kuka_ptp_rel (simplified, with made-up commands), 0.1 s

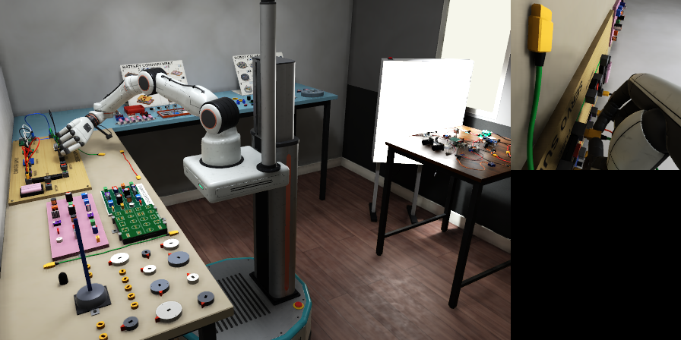R joints 63 69 51 -79 -105 22, 619 -521 898, 88 -7 -47, 10 99 5, 0, tips 23 51 153, 26 82 156, 9 64 89, -15 61 79, -31 59 72. Torso joints 529. Base. Camera 604 1379 1516, -41 -82 -39, -89 45 -2

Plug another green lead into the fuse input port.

PTP_REL {A1 0.15, A2 -0.24, A3 0.48, A4 -0.03, A5 -0.05, A6 -0.25}
GRIP(0.0)
